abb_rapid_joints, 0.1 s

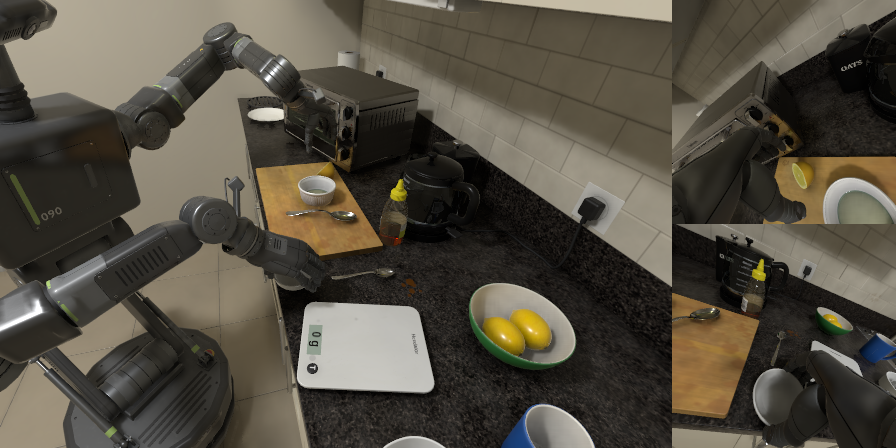R joints 86 10 -78 86 -121 61 -125, 527 140 46, -6 27 -96, 87 48 8, 75, tips 15 3 124, 21 94 125, 4 92 125, -12 88 122, -27 88 110. L joints 4 115 8 117 74 -97 105, 369 512 160, 2 11 -99, -21 -97 -11, 76, tips 15 -1 125, 21 -92 126, 4 -93 125, -12 -93 122, -27 -94 108. Torso joints 250. Camera 814 -258 529, -36 72 -59, 88 48 5
T_ROB_R: MoveAbsJ [86.0,9.9,-77.9,86.4,-121.5,61.3,-125.4], vmax, fine, tool0;
T_ROB_R: g_MoveTo 75.3;
T_ROB_R: Set_thumb [15.0,2.7,124.5];
T_ROB_R: Set_index [21.4,94.0,125.5];
T_ROB_R: Set_middle [4.0,91.9,125.3];
T_ROB_R: Set_ring [-12.3,87.6,121.6];
T_ROB_R: Set_little [-27.0,87.6,109.7];
T_ROB_L: MoveAbsJ [4.5,115.4,8.3,117.4,74.5,-97.5,105.0], vmax, fine, tool0;
T_ROB_L: g_MoveTo 76.2;
T_ROB_L: Set_thumb [15.1,-1.3,124.6];
T_ROB_L: Set_index [21.0,-92.2,125.5];
T_ROB_L: Set_middle [4.1,-92.8,125.3];
T_ROB_L: Set_ring [-12.5,-93.0,121.6];
T_ROB_L: Set_little [-27.3,-93.7,107.5];
Set_torso [249.6];

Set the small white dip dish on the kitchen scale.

T_ROB_R: MoveAbsJ [89.1,8.3,-75.2,81.5,-121.0,65.1,-124.2], vmax, fine, tool0;
T_ROB_R: g_MoveTo 60.4;
T_ROB_R: Set_thumb [15.2,17.6,124.9];
T_ROB_R: Set_index [21.0,84.8,126.3];
T_ROB_R: Set_middle [4.1,88.6,125.3];
T_ROB_R: Set_ring [-12.4,88.2,121.6];
T_ROB_R: Set_little [-27.3,89.2,109.1];
T_ROB_L: MoveAbsJ [-0.9,116.1,7.9,114.3,74.1,-99.2,113.0], vmax, fine, tool0;
T_ROB_L: Set_thumb [15.3,-1.0,124.6];
T_ROB_L: Set_index [21.0,-92.4,125.5];
T_ROB_L: Set_middle [4.0,-93.3,125.3];
T_ROB_L: Set_little [-27.1,-93.8,107.7];
